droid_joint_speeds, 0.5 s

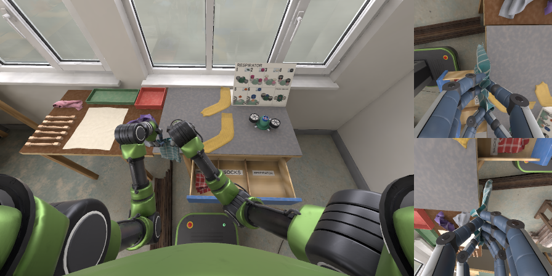R joints -45 16 112 -17 -80 -138, 481 165 980, 10 33 -94, -99 -7 -13, 0, tips 0 -8 145, 12 4 146, -12 4 147. L joints 8 -1 134 14 -87 171, 484 235 970, 13 -8 -99, 98 -14 14, 0, tips 0 8 146, 12 -3 146, -12 -3 147. Torso joints 609. Base. Head 0 57. Camera 103 2 1601, 54 0 -84, 0 -100 0

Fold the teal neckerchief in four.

[0.00, 0.00, 0.00, 0.00, 0.00, 0.00, 1.00, 0.000, 0.000, 0.000, 0.000, 0.000, 0.000, 0.000, 0.000, 0.000, 0.00, 0.00, 0.00, 0.00, 0.00, 0.00, 1.00, 0.000, 0.000, 0.000, 0.000, 0.000, 0.000, 0.000, 0.000, 0.000, 0.000, 0.005, 0.014, 0.000, 0.00, 0.00]
